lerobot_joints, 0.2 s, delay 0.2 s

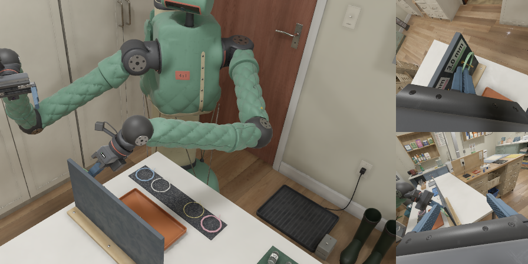R joints 3 58 49 123 -102 72 2, 584 -662 1183, 95 18 -24, 17 -98 -3, 110. L joints 81 -8 -66 75 -97 68 -60, 738 -471 1024, -1 -69 -73, -67 54 -50, 2. Torso joints 532. Camera 1564 -424 1799, -76 25 -60, 26 96 8
{"right_j1.pos": 3.3, "right_j2.pos": 57.6, "right_j3.pos": 48.8, "right_j4.pos": 122.6, "right_j5.pos": -102.4, "right_j6.pos": 72.2, "right_j7.pos": 2.4, "right_grip.pos": 100, "left_j1.pos": 81.0, "left_j2.pos": -8.2, "left_j3.pos": -66.3, "left_j4.pos": 74.5, "left_j5.pos": -97.1, "left_j6.pos": 68.2, "left_j7.pos": -60.1, "left_grip.pos": 2, "t1.pos": 531.7}

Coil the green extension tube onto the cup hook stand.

{"right_j1.pos": 3.3, "right_j2.pos": 57.6, "right_j3.pos": 48.8, "right_j4.pos": 122.6, "right_j5.pos": -102.4, "right_j6.pos": 72.2, "right_j7.pos": 2.4, "right_grip.pos": 100, "left_j1.pos": 79.9, "left_j2.pos": -8.0, "left_j3.pos": -67.2, "left_j4.pos": 75.3, "left_j5.pos": -97.9, "left_j6.pos": 67.2, "left_j7.pos": -59.8, "left_grip.pos": 0, "t1.pos": 531.7}
